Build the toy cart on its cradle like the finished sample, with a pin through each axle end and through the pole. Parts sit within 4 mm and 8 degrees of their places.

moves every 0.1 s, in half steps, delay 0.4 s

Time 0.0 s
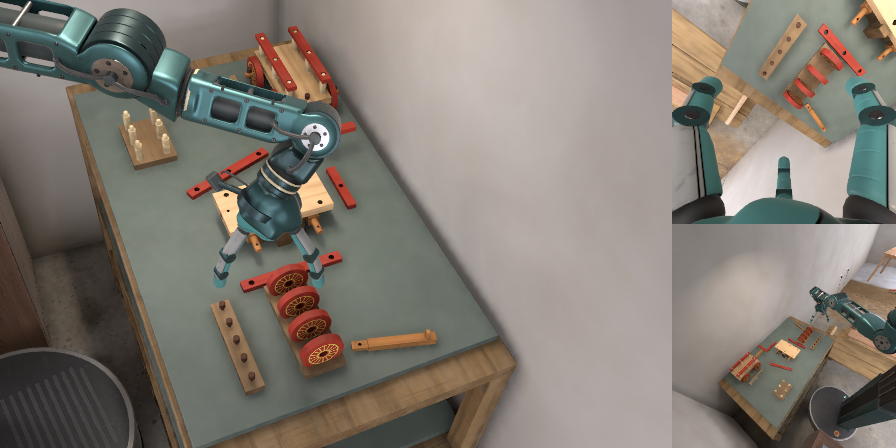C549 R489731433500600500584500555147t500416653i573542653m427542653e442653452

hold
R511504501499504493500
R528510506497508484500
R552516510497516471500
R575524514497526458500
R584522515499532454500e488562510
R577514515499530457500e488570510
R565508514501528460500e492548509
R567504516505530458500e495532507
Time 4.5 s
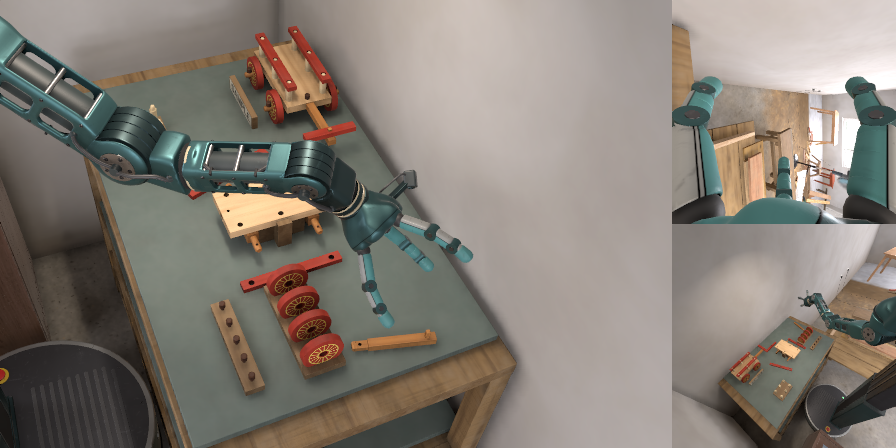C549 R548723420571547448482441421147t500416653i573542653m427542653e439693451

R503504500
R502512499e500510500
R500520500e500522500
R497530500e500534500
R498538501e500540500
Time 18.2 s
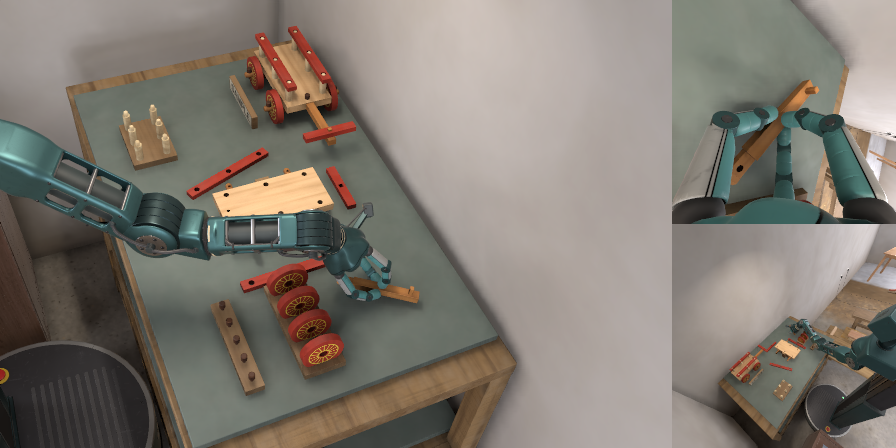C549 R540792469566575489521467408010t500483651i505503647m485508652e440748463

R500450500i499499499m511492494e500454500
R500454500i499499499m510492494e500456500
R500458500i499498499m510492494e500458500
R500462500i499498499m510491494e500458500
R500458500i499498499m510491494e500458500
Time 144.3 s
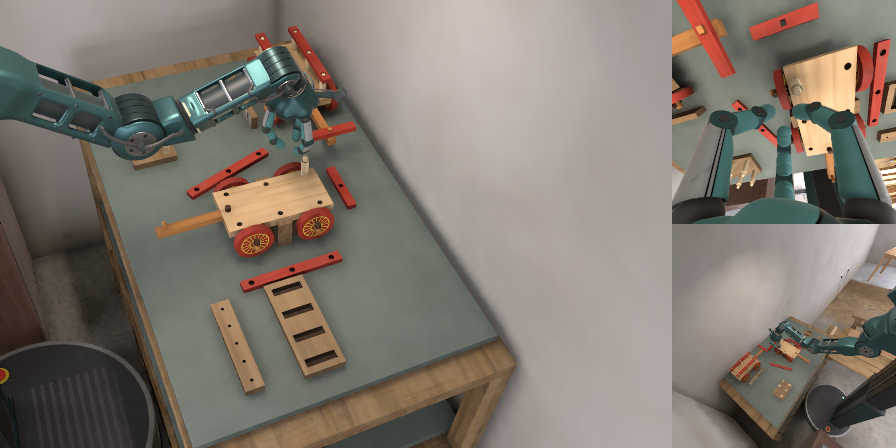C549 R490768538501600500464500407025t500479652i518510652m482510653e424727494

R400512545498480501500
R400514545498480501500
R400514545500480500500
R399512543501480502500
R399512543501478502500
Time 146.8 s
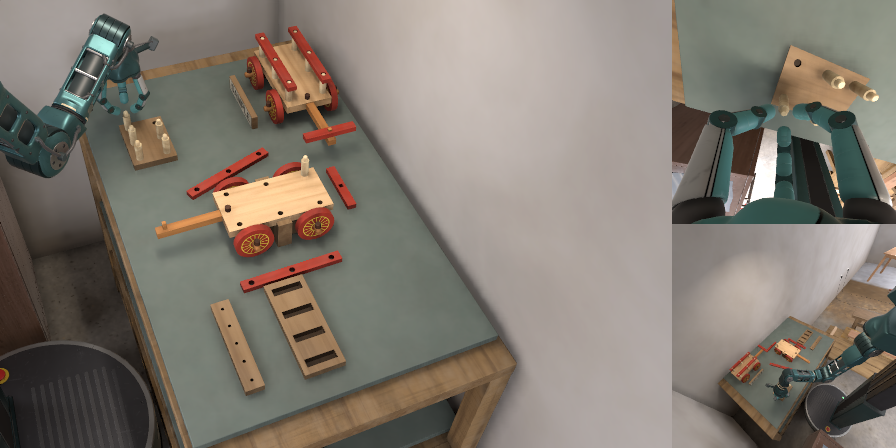C549 R403784575500600500524500403024t500480652i518510652m483510652e383744499

Rt500505500i496498500m505497500
Rt500502499i496498498m504498498
R500502500t500506496i491495494m509495493
Rt500510494i486492491m514492490
hold
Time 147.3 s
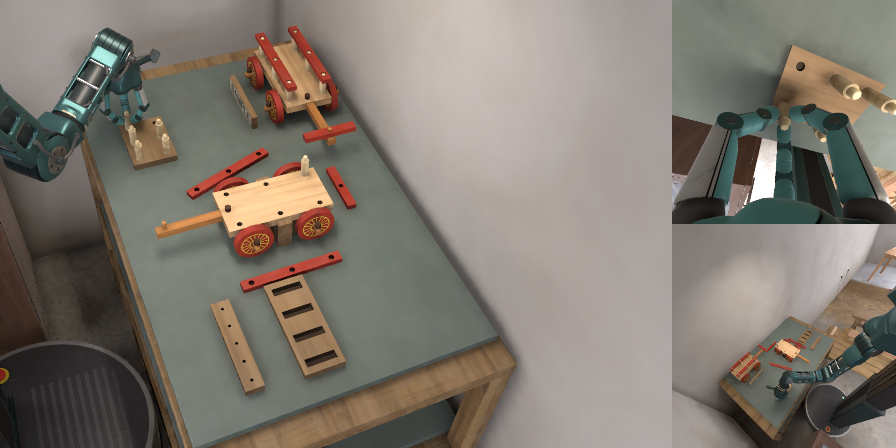C549 R403791575500600500524500403013t500485653i513508653m488507653e383745497

R500498500i488493493m513493493
R500484500
R500462500
R506432498
R515408493500504500500
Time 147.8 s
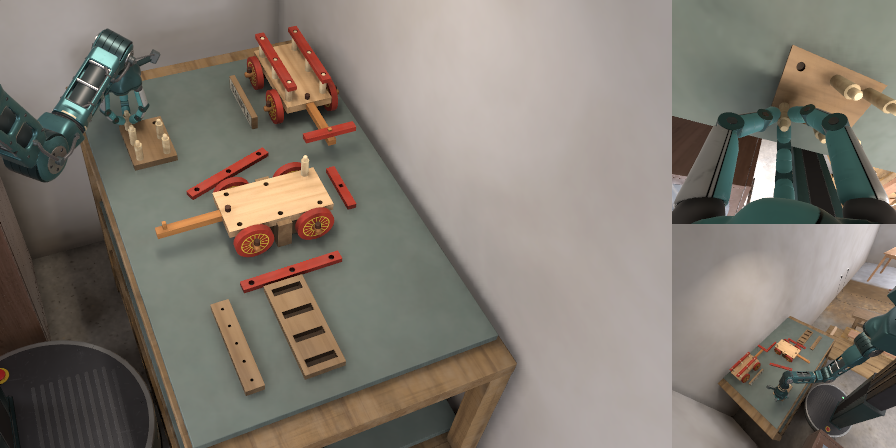C549 R403791575500600500524500403010t500486652i512507652m489506652e383745497

R539410479500510500500
R567428462500516500500
R588460447498520501500
R600484442498522501500
R602498441497524500500
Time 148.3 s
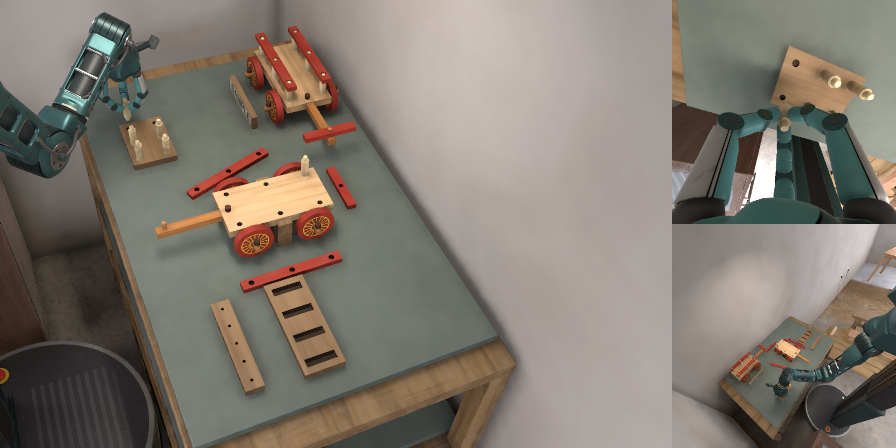C549 R404776574501600501523501403010t500486652i512507652m489506652e385743500

R602500441499524498500
R602500441499524498500
R602502441499524498500
R602502441499524498500
R602502441500524500500
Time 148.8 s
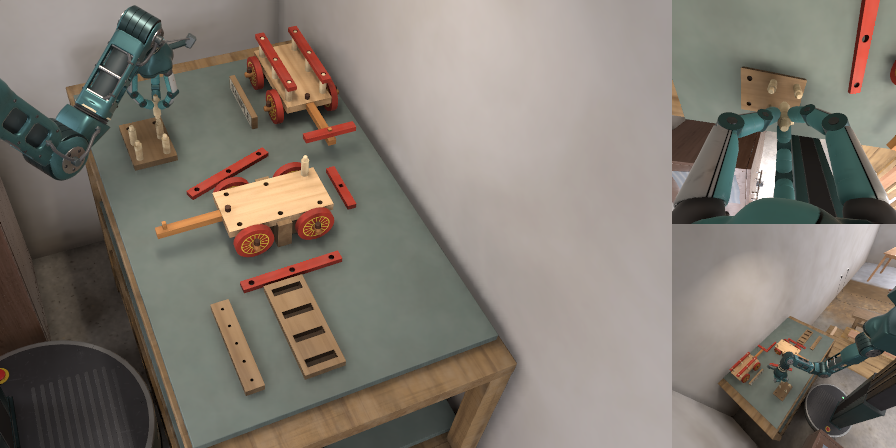C549 R428769561500600500504500400010t500486652i512507652m489506652e394743496

R603500440502524499500
R603500440500524497500
R602500441499524498500
R602500441499524498500
R602500441499524498500
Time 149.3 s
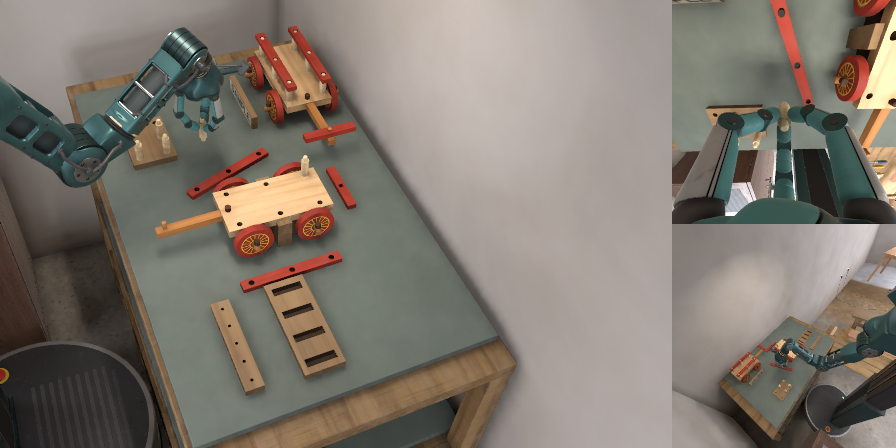C549 R454769546500600500482500402010t500486652i512507652m489506652e405740492

R600500440499524498500
R602500441499524498500
R602500441500524497500
R602500441500524497500
R599500441502524499500
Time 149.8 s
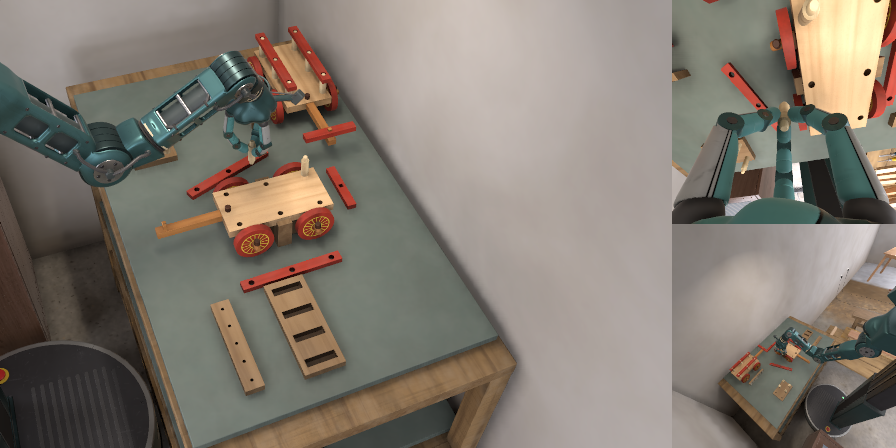C549 R480769530500600500462500408010t500486652i512507652m489506652e419734488

R580508453500518500500
R552520469499512498500
R523520487
R507510497500502497500
hold
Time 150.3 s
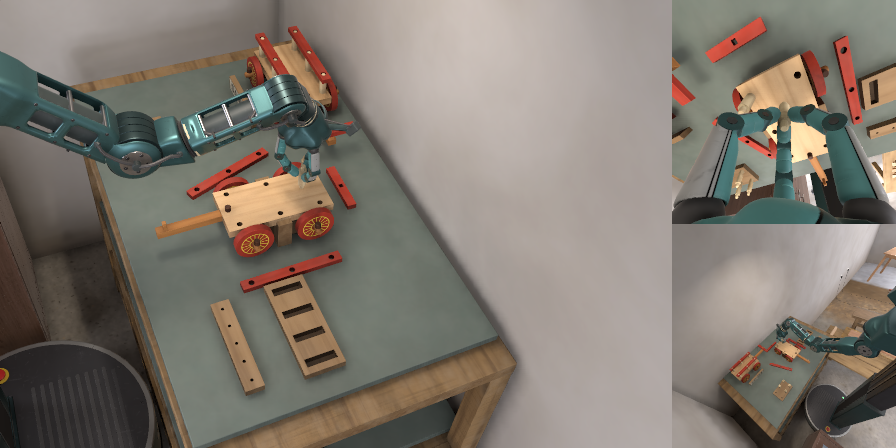C549 R506769515500600500443500418010t500486652i512507652m489506652e434721483

R498500501
hold
R498502501
R498504501502500499500
hold
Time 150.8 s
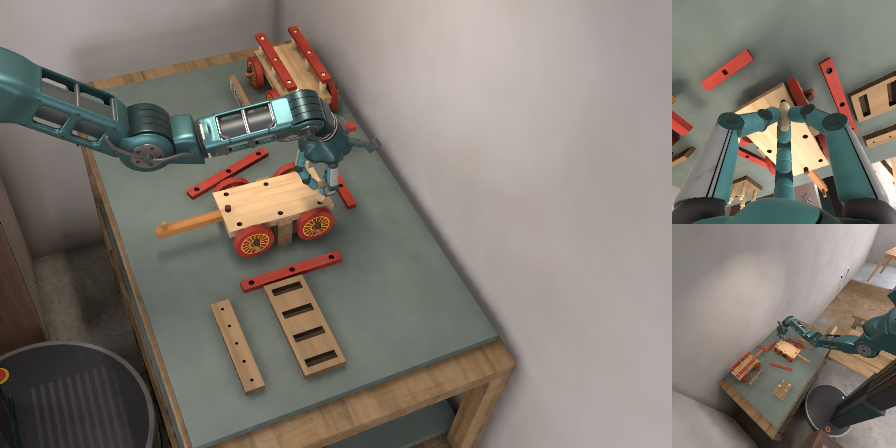C549 R511772513501600500440500420010t500486652i512507652m489506652e436719483

R498502501
R498506501
R500510500
R500512500
R500512500
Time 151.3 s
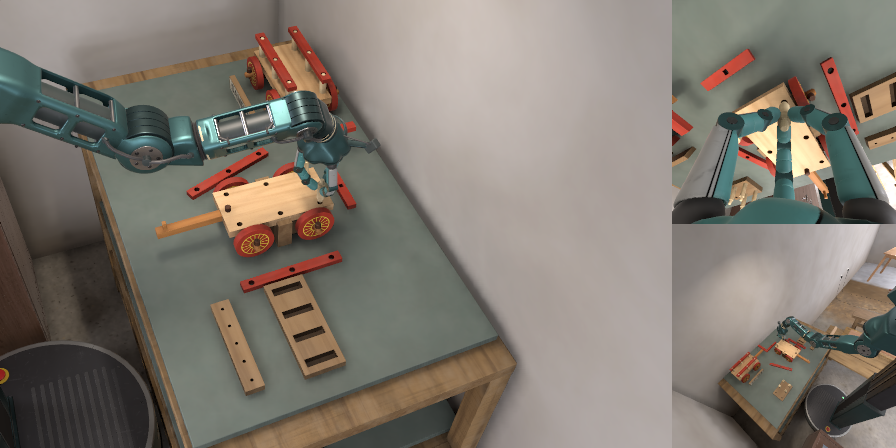C549 R511773513502600500440501420010t500486652i512507652m489506652e435720483

R500512500
R500510500
hold
hold
hold
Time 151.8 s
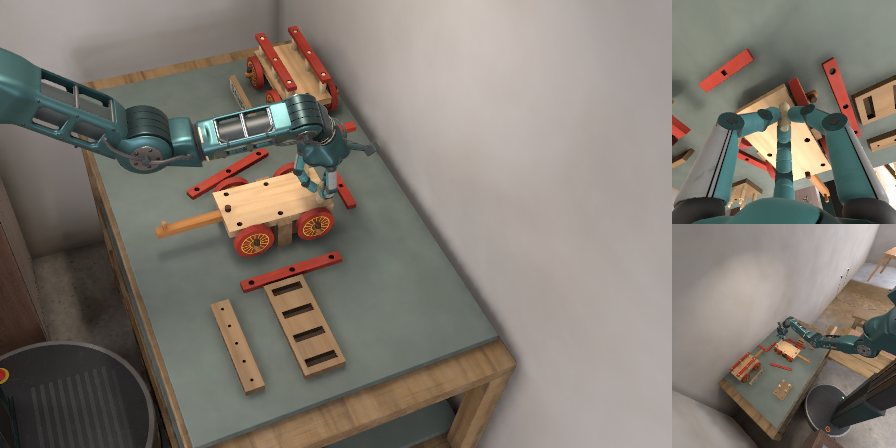C549 R511776513502600500440501420010t500486652i512507652m489506652e435720483

Rt500505497i493496496m507496496
R500500500502498499500t500501500i499500500m501500500
Rt500499500i501500500m499500500
Rt500499500i501501500m499501500
Rt500498500i502501500m498501500
R500496500t500497500
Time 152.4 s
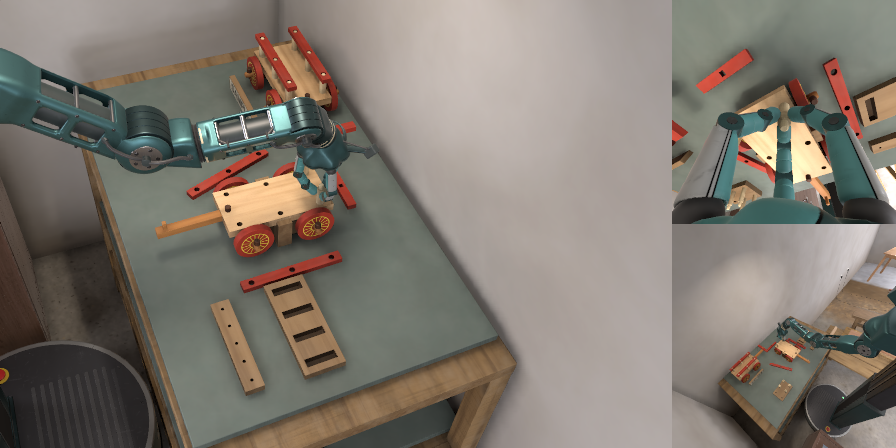C549 R511777513502600500440501420011t500486652i512507652m489507652e435720483

R500478500t500496500i503502500m497502500
R497458503t500498500i502501500
R480450514500496500500t500497500i503502500m496502500
R457458527498490501500
R431480542498484501500
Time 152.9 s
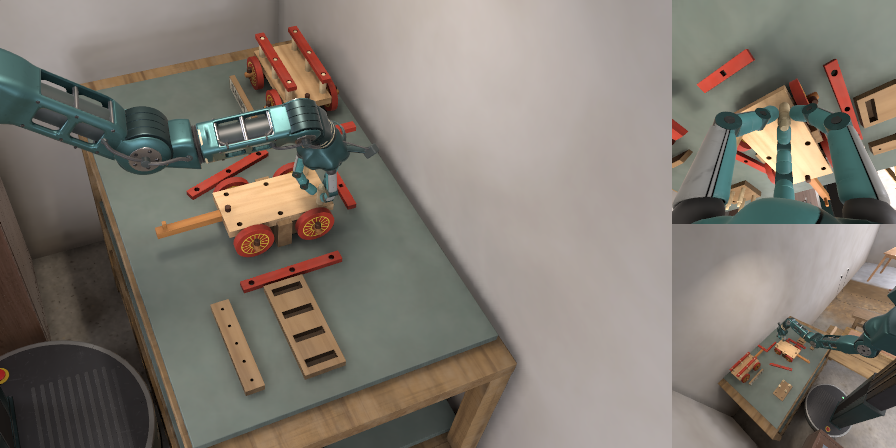C549 R511776513502600501441502419017t500483652i515509652m486508652e435720482

R413500557498480501500
R401514565498478501500
R401514565500478503500
R399514563501478502500
R401514565501476502500
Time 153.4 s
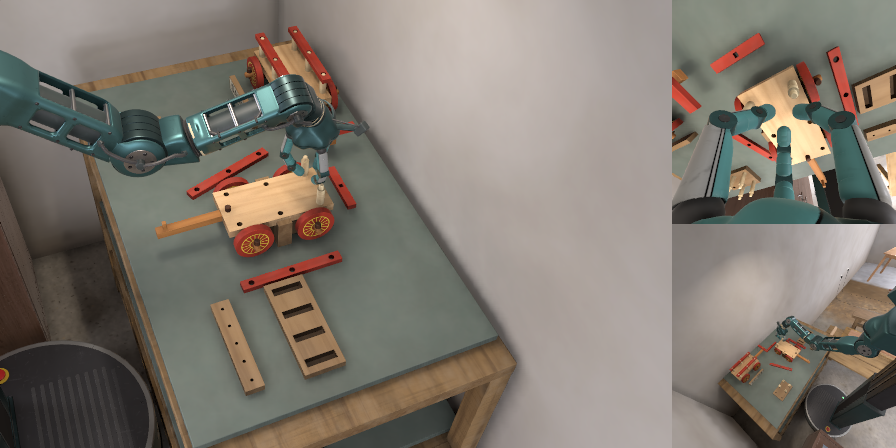C549 R501767519502600501448502415025t500479652i518511652m482510652e427727485

R401516565498476501500
R402514563498478501500
R401516562500478503500
R402514563501478502500
R402514563501478502500
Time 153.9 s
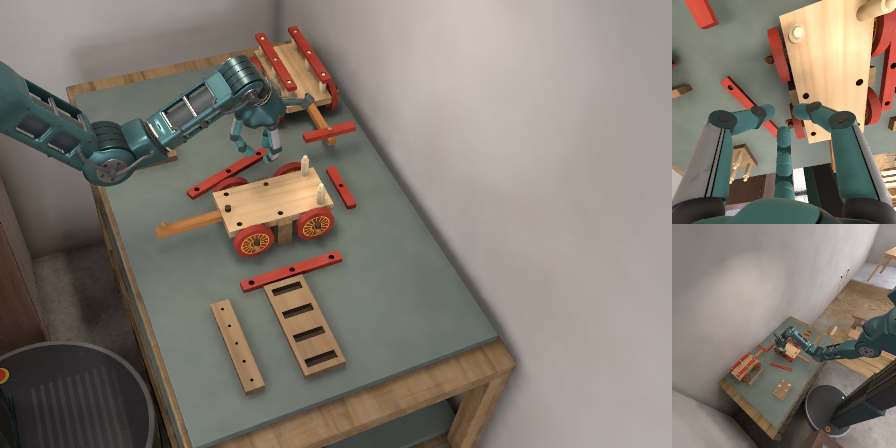C549 R475771536502600501466501406025t500479652i518511652m482511652e412737490

R402514563501478502500
R399514563498478501500
R401512565498478501500
R402514563500478503500
R408516558501478502500
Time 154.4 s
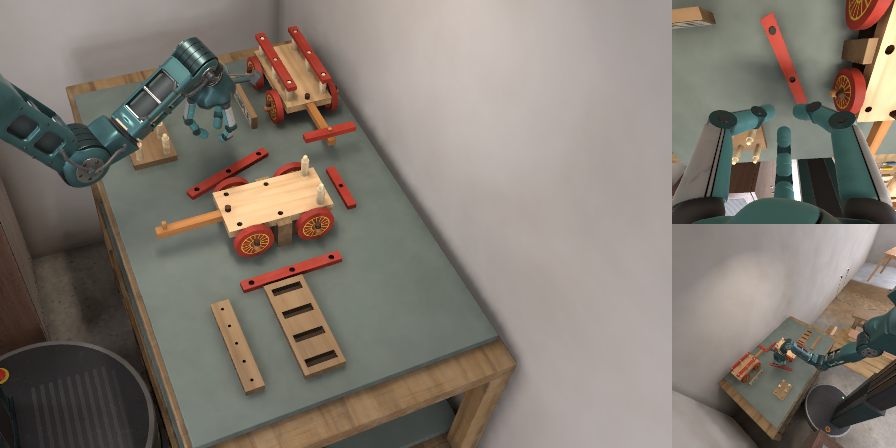C549 R450774552501600500485501401025t500479652i518511652m482511652e399742494

R430522544501484502500
R457526527501490502500
R483518511
R495508504
hold
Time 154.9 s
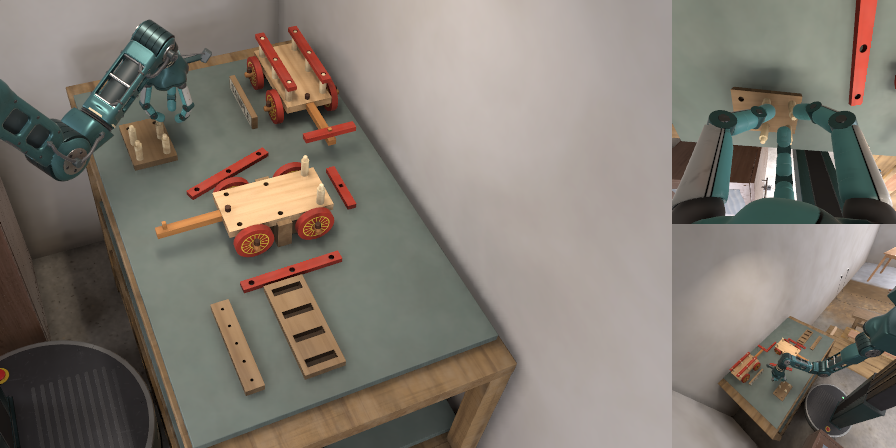C549 R425778567501600500504500400025t500479652i518511652m482511652e391743498

hold
R502510499
R502522499t500502500i498499500m502499500
R502534499t500504500i496498500m504497500
R502536499t500504500
